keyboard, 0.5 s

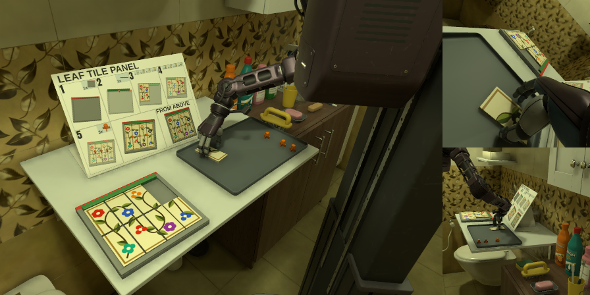R -3 552 823, 0 100 0, -59 0 -81, 55, tips 12 5 105, 20 73 105, 5 73 106, -8 34 55, -18 33 50. Base. Camera 577, 3 55 83, 100 -5 0

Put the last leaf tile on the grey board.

> f8 middle 1 1 0
